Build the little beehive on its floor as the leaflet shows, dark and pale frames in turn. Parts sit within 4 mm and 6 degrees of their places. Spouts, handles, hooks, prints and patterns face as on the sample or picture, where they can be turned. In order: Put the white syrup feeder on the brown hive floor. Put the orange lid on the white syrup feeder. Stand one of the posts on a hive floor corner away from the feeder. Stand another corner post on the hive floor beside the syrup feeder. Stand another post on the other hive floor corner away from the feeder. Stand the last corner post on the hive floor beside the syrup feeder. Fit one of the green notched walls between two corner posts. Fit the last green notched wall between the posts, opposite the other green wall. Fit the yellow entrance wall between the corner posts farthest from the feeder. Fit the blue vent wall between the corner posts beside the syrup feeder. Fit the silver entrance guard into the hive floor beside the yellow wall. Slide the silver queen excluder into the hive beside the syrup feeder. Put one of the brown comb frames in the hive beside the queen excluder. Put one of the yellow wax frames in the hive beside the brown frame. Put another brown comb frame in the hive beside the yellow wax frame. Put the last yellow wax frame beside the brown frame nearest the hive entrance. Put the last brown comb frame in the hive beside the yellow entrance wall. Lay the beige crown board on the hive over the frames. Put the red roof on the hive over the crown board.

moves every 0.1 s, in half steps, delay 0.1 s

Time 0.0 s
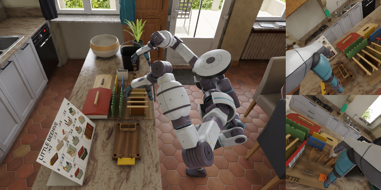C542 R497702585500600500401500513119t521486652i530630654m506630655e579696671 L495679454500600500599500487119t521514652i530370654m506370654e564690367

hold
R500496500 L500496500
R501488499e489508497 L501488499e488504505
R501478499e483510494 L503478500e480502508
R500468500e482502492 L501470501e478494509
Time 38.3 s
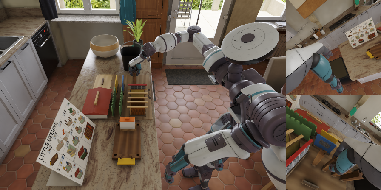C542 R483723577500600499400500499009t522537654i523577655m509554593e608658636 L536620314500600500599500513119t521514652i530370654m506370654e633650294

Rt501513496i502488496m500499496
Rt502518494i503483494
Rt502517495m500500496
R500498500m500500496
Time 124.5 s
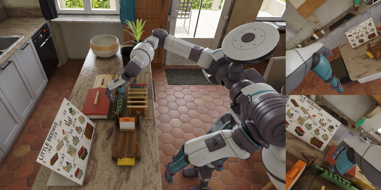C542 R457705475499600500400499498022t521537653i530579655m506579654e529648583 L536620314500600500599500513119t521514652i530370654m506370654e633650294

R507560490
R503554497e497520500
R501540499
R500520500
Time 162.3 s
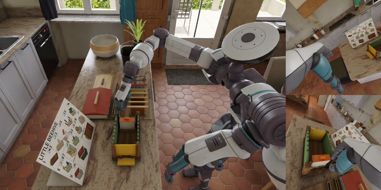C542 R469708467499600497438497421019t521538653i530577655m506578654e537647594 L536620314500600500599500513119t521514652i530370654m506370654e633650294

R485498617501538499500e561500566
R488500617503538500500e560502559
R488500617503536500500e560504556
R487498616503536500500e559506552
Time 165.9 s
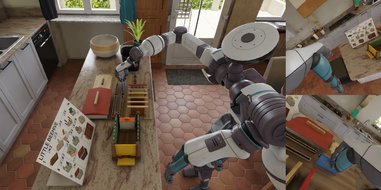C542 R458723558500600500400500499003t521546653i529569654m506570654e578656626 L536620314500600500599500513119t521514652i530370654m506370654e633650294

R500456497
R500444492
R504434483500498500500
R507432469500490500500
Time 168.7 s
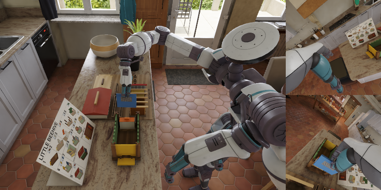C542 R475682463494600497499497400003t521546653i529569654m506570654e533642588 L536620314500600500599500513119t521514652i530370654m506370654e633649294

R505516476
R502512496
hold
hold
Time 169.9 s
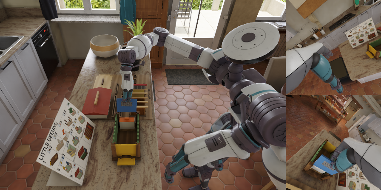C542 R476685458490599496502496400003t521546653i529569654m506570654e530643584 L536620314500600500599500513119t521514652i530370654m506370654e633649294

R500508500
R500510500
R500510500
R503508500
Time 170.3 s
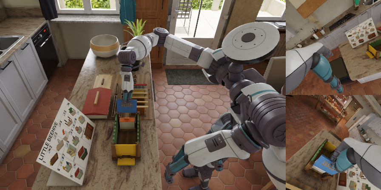C542 R476687458490599496501496400003t521546653i529569654m506570654e530644584 L536620314500600500599500513119t521514652i530370654m506370654e633649294

R506506500
R503506500500500497500
R497508500500500494500
R489510500499500493500
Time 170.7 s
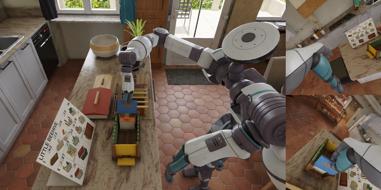C542 R477688458491600496501496400003t521546653i529569654m506570654e531644585 L536620314500600500599500513119t521514652i530370654m506370654e633649294

R486512499500500492500
hold
hold
hold
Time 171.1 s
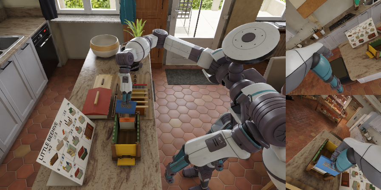C542 R476689458495600496501496400003t521546653i529569655m506570654e529646583 L536620314500600500599500513119t521514652i530370654m506370654e633649294

hold
R497496500
R496488501t500513496m501494497
R497482500e501486499
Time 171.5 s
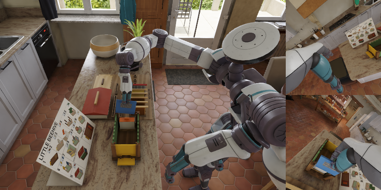C542 R475688458495600496501496400003t521546653i529569655m506570654e529646583 L536620314500600500599500513119t521514652i530370654m506370654e633650294

R499480499
R501486499
hold
hold
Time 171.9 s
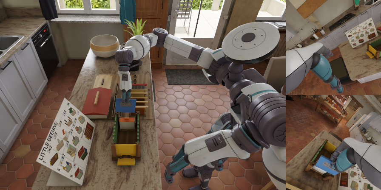C542 R475685458495600496501496400003t521546653i529569654m506570654e529644582 L536620314500600500599500513119t521514652i530370654m506370654e633649294

hold
hold
hold
R504496502500500494500
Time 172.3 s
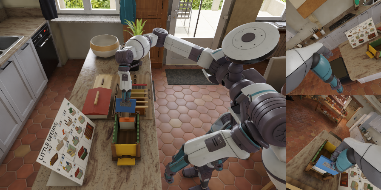C542 R475685458495600496501496400003t521546653i529569654m506570654e529644582 L536620314500600500599500513119t521514652i530370654m506370654e633649294

R507496502500500489500
hold
R501506499
R500510500
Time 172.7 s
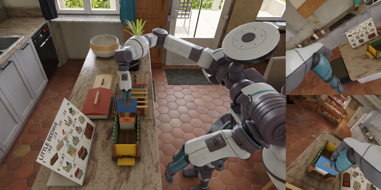C542 R476685458500600497501497400003t521546653i529569654m506570654e529644582 L536620314500600500599500513119t521514652i530370654m506370654e633649294

R500514500
R501510501
R500506500
R497504500500502497500
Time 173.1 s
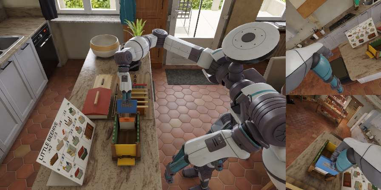C542 R476687458500600497501497400003t521546653i529569654m506570654e529645582 L536620314500600500599500513119t521514652i530370654m506370654e633649294

R494508500500500494500
R492510500500500492500
R489508500500500492500
hold
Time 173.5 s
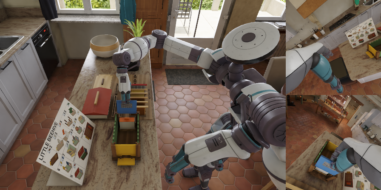C542 R475689458504600497501497400003t521546653i529569654m506570654e528646581 L536620314500600500599500513119t521514652i530370654m506370654e633649294

hold
hold
hold
R500510500
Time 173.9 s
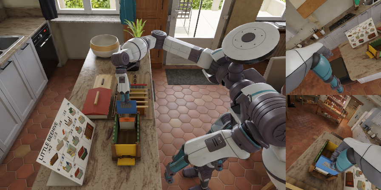C542 R475689458506600497501497400003t521546653i529569654m506570654e527647580 L536620314500600500599500513119t521514652i530370654m506370654e633649294

R500522500e500504503
R500542500e501512504
R500554500e500518503
R500562500e500526503
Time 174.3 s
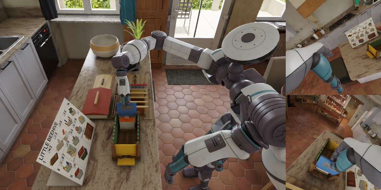C542 R475695458506600497501497400003t521546653i529569654m506570654e527648580 L536620314500600500599500513119t521514652i530370654m506370654e633650294

R501570501e498532504
R501570501500498500500e498534504
R501566501e500530503
R500554500e501524501
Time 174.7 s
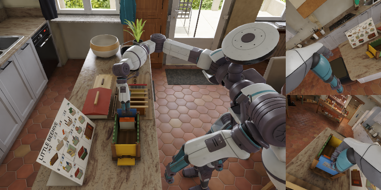C542 R475709458506600497501497400003t521546653i529569654m506570654e527654581 L536620314500600500599500513119t521514652i530370654m506370654e633650294

R500542500e501518501
R503532500e500514500
R503522500t502513496i500491497e500510503
R500508500e500504500
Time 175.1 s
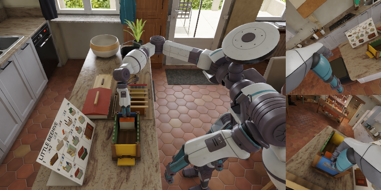C542 R475717458506600497501497400003t521546653i529569654m506570654e527658581 L536620314500600500599500513119t521514652i530370654m506370654e633649294

Re500504500
hold
hold
R500504503t501510497i500493498m500496498
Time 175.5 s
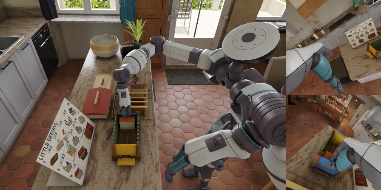C542 R475717458506600497501497400003t521546653i530569654m506569654e527659581 L536620314500600500599500513119t521514652i530370654m506370654e633650294

R500502506t500503499i500498499m500499499
Rt500499500i500501500m500501500
hold
Rt500499500
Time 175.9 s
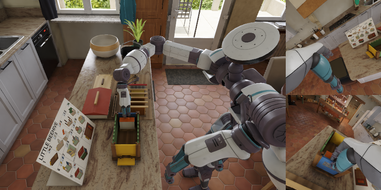C542 R475718459506600497501497400006t521544653i530571655m506571654e527659581 L536620314500600500599500513119t521514652i530370654m506370654e633650294

R499500501t500499500i500501500m500501500
R499496501t500497500i500503500m500503500
R500494500t500497500i500503500m500504500
R500484500
R500476500i500502500m500501500
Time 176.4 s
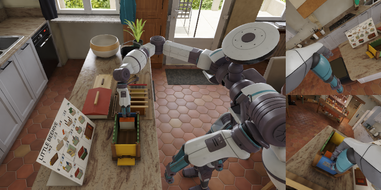C542 R475717459506600497501497400011t521542653i530573655m506574654e527659581 L536620314500600500599500513119t521514652i530370654m506370654e633650294

R500466500
R500462500e501480501
R500466500t500499500m500501500e500480500
R500478500e500486500
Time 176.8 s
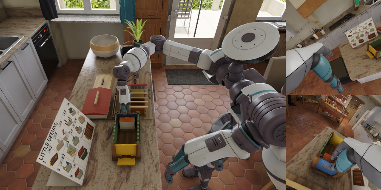C542 R475711459506600497501497400013t521541653i530575655m506575654e527656581 L536620314500600500599500513119t521514652i530370654m506370654e633650294

R500490500
hold
R500500500
hold
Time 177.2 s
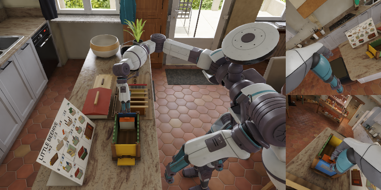C542 R475708459506600497501497400015t521540653i530575655m506576654e527654581 L536620314500600500599500513119t521514652i530370654m506370654e633650294

Ri500501500
Rt500494502i499508502m500496497
Rt500478503i498526503m501483483
Rt500460502i494542501m501479462
Rt500455498i493543496m501486451
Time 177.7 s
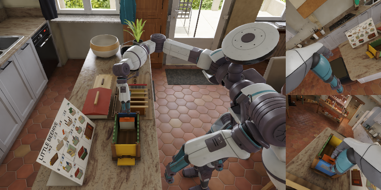C542 R475708459506600497501497400032t521526656i528593658m507563642e527654581 L536620314500600500599500513119t521514652i530370654m506370654e633650294

Rt500468495i494527494m501497462
Rt501484496m501500480
Rm501500492
hold
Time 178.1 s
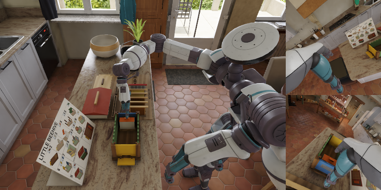C542 R475708459506600497501497400082t521488652i522625654m508555596e527654581 L536620314500600500599500513119t521514652i530370654m506370654e633650294

Rm500500498
R501500504t500507501i500496500
R504500513t500511501i500493500
R509500533499500501500t500513501i500492500
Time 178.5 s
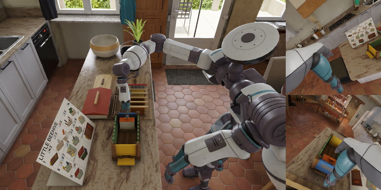C542 R475708460506600497501497400073t522493653i522619656m508555593e528654582 L536620314500600500599500513119t521514652i530370654m506370654e633650294

R516502556500500503500t500511500i500493499
R522502580500500506500t500511500i500493499e550500566
R529502596501500510500t500506500i500491500e566498580
R531500607499500514500t500506500i500496500e579500588
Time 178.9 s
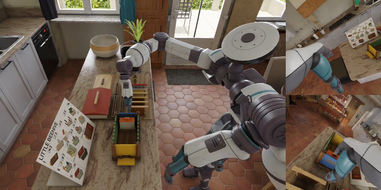C542 R478708472502600497502497400056t522506653i522610655m508555593e533655590 L536620314500600500599500513119t521514652i530370654m506370654e633650294

R534504610501500516500t500505500i500496500e586508590
R532504612501500516500i500497500m500500499e591508584
R531502610502500514500t499500500i499500500m501500500e594508579
R531500610502500514500t500502500i500498500m500499500e600506573
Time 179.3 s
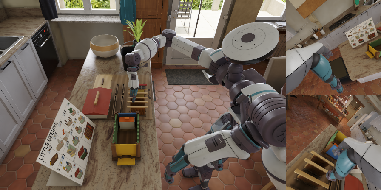C542 R484709494491600497502497400048t522511653i522605655m508555592e551656609 L536620314500600500599500513119t521514652i530370654m506370654e633650294

R534506610502500514500t500501500i500500499m500500501e603510568
R532502612501502516500i500499500
R532506612502502514500i500501500
R532506609502500514500
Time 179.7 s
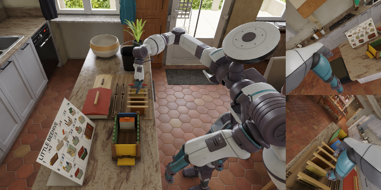C542 R491710520478598498501498400048t522512653i521605655m508554593e578659626 L536620314500600500599500513119t521514652i530370654m506370654e634649294

R531502607502500514500
R531504607502500514500
R530508606501500513500
R529516599501500513500
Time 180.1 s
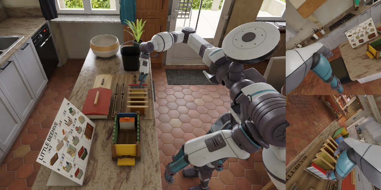C542 R496710540469595498501499400048t522512653i521605655m509554593e595660633 L536620314500600500599500513119t521514652i530370654m506370654e634649294

R526522590501500513500e593508518
R524530582501500513500e583510513
R521538573501502510500e570514508
R514542563501502510500e558506504
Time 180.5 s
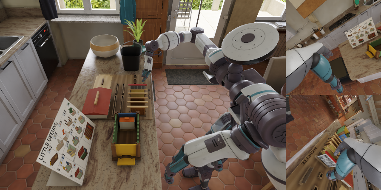C542 R501715558460592498502499400048t522512653i521605655m508554593e615661637 L536620314500600500599500513119t521514652i530370654m506370654e633650294

R515558552501500507500
R513570540501500504500
R509572527
R504564516
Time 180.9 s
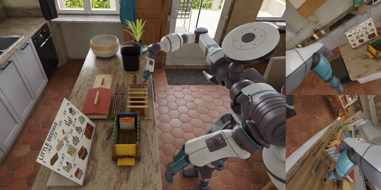C542 R504729568456590499501499400048t522512653i521605655m509554593e625662638 L536620314500600500599500513119t521514652i530370654m506370654e633650294

R501548507
R500526500
R501512499
hold
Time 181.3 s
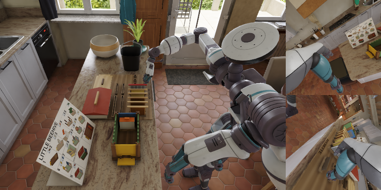C542 R504736569456590499501499400048t522512653i521605655m509554593e624662638 L536620314500600500599500513119t521514652i530370654m506370654e633650294

hold
hold
R500506500
R500514500
R501522501
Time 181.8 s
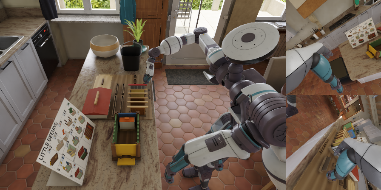C542 R504736569456590499501499400048t522512653i521605655m508554593e624662638 L536620314500600500599500513119t521514652i530370654m506370654e633650294

R501526501t500502500i500498500
R500524500t500505500i500495500
R500518500i500495500
R500512500t499505500i500495500
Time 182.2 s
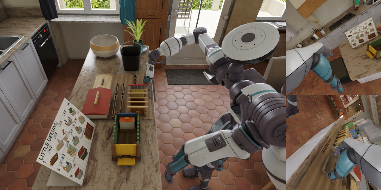C542 R504741569456590499501499400045t522513653i521603655m509554593e623662637 L536620314500600500599500513119t521514652i530370654m506370654e633650294

Rt499504500i500495500
Rt500499500i500495500
Rt500501500i500498500m500500499
Rt501506500i501495500m500500497
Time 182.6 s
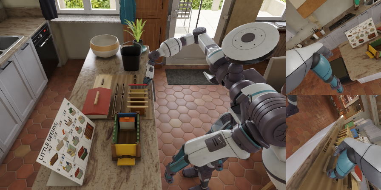C542 R504742569456590499501499400040t521516653i521598655m509554593e623662637 L536620314500600500599500513119t521514652i530370654m506370654e633650294

R500502500t501512499i501492499m500499496
R500500500i501491499m500500496
R500490500t501512499i501489499m500500496
R500478500m500500496
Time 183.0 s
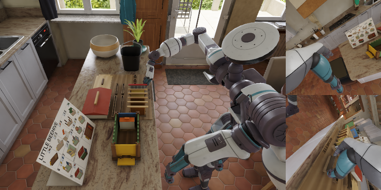C542 R504743569456590499501499400037t521518653i521597655m509554589e623662637 L536620314500600500599500513119t521514652i530370654m506370654e633650294

R500464500m500500496
R501452499m500500496
R499432493e511504500
R496416484m500500496e506506500
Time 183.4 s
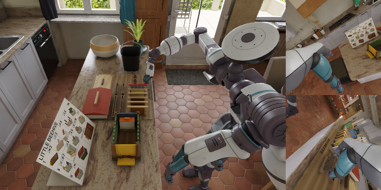C542 R504736569456590499501500400037t522518653i521597655m509554584e624661638 L536620314500600500599500513119t521514652i530370654m506370654e633650294

R494406470500504500500
R492408456501508499500
R491420437501514499500m500501498
R489432423500518500500
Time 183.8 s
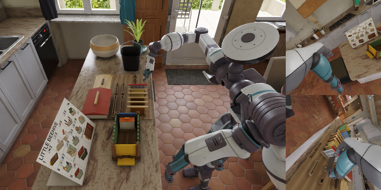C542 R503718564456590501498500400037t522518653i521597655m509554580e624662638 L536620314500600500599500513119t521514652i530370654m506370654e633650294

R487448409499522501500
R483460399499526501500
R483474390500528500500
R483484385500528500500
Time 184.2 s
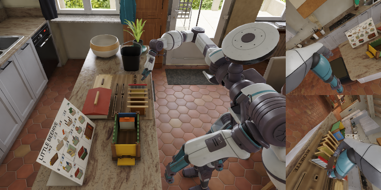C542 R501706547457590508483500401038t522518653i521597655m509555579e614660637 L536620314500600500599500513119t521514652i530370654m506370654e633650294

R482490380499528501500
R482492380499530501500e377492467
R481494382499530501500e369484455
R481492382499528501500
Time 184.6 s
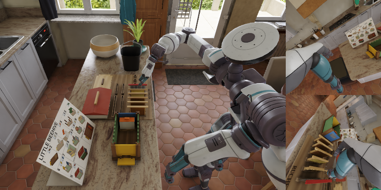C542 R498704523460590516463500407038t522518653i521597655m509555579e591660632 L536620314500600500599500513119t521514652i530370654m506370654e633650294

R484494382500528500500
R484498382500528500500
R481494382501530501500e352488402
R481494382501530501500e357482387
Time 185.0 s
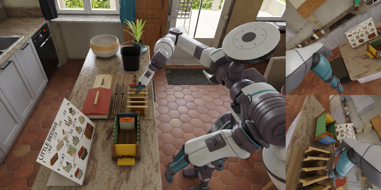C542 R494702499464590524445500416038t522518653i521597655m509555579e562657617 L536620314500600499599500513119t521514652i530370654m506370654e634649294

R482494380500528500500e368480374
R482492380499528501500e381484368
R482494383501528501500e391486358
R482496383501530501500e401488352
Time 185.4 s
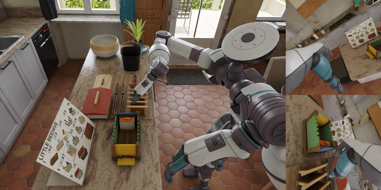C542 R490701472470590531427500431038t522518653i521597655m509555579e530653585 L536620314500600500599500513119t521514652i530370654m506370654e633650294

R481494382500530500500e415484349
R481496382500528500500e428488349
R479494383501528501500e442488349
R481494385501528501500e454490347
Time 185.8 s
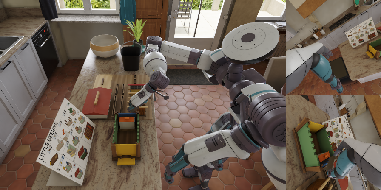C542 R487700452477590536416500446038t522518653i521597655m509555579e517651562 L536620314500600500599500513119t521514652i530370654m506370654e633650294

R482492383501528501500e465490350
R483496385500528500500e478474352
R479494383500528503500e490456354
R479494383500528503500e502444354
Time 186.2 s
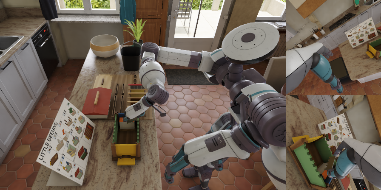C542 R484699428485590541407501464038t522518653i521597655m509555579e510648530 L536620314500600499599500513119t521514652i530370654m506370654e633650294

R482502386500528500500e510456355
R480506390499526501500e514480362
R480518404499522501500e516506379
R482536421499518501500e512540401
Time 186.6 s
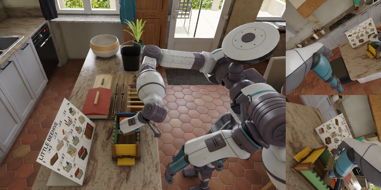C542 R480698404494590543401501484038t522518653i521597655m509555579e512640500 L536620314500600500599500513119t521514652i530370654m506370654e633650294

R483548440499514501500e512550424
R488564457499510501500
R490576477500508503500
R492586494
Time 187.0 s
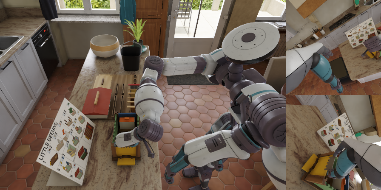C542 R478709390499590544400501496038t522518653i521597655m509555579e515651481 L536620314500600500599500513119t521514652i530370654m506370654e633649294

R494588508
R495580518
R498560518499500499500e494550520
R501538513e495546515
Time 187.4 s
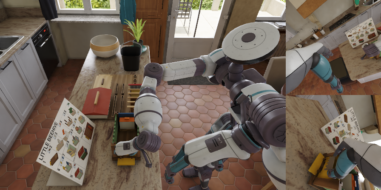C542 R476724391499590544400500498038t522518653i521597655m509555579e514659481 L536620314500600500599500513119t521514652i530370654m506370654e633649294

R500518506
hold
hold
hold
